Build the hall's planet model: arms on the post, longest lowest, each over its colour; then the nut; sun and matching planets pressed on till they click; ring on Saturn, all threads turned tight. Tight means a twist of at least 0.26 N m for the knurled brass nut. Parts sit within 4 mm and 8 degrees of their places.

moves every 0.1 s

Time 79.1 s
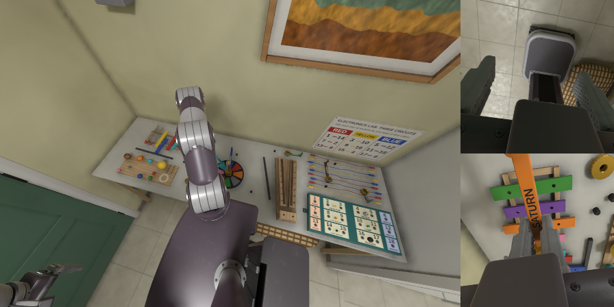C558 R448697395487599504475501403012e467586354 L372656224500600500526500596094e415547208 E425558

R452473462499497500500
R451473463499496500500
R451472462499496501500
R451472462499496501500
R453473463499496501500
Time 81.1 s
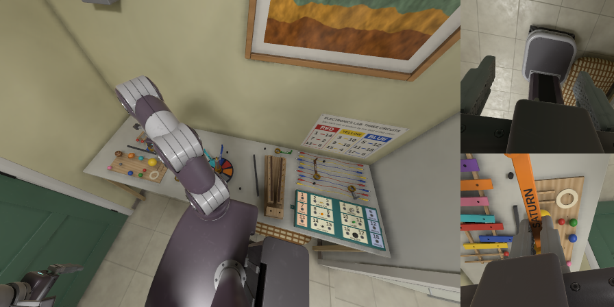C558 R407675365486599502484500401012e441564331 L373656224500600500526500596094e414546209 E425558

B439501500
B435501500
R501498499 B433501500
B432501500
B433501500
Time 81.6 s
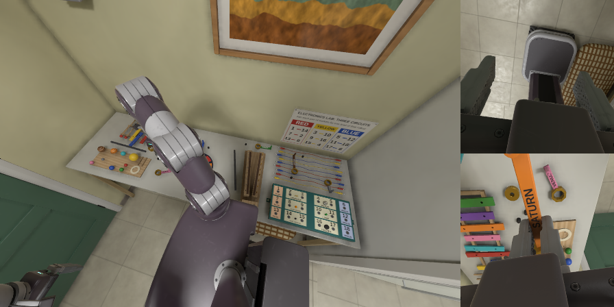C558 R406675365486599502484500401012e439565331 L373656224500600500526500596094e412546210 E425558

B436501500
B440501500
B446501500
B454500500
B462500500
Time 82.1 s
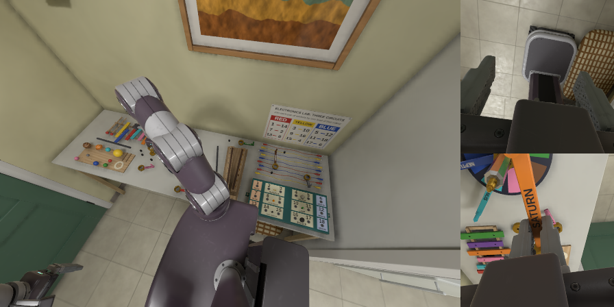C558 R405674365486599502484500401012e440565331 L372655225500600500526500597094e412547210 E425558

B471501500
B482501500
B492500500
hold
hold
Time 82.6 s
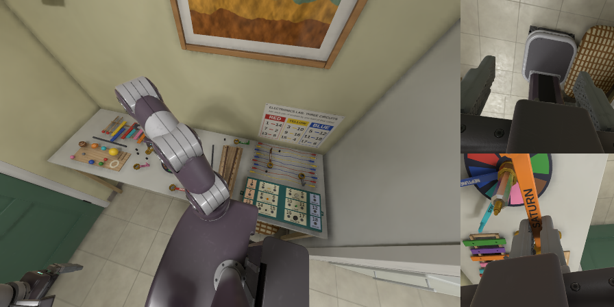C558 R406675365486599502484500401012e443565330 L372656224500600500526500596094e416547209 E425558

hold
hold
hold
hold
hold
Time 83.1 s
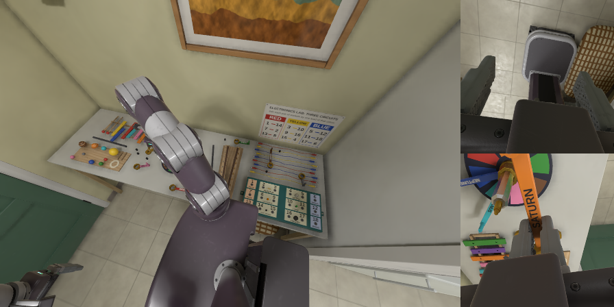C558 R406675365486599502484500401012e443565330 L372656224500600500526500596094e416546209 E425558

hold
hold
R508499504
R516500510
R525502518
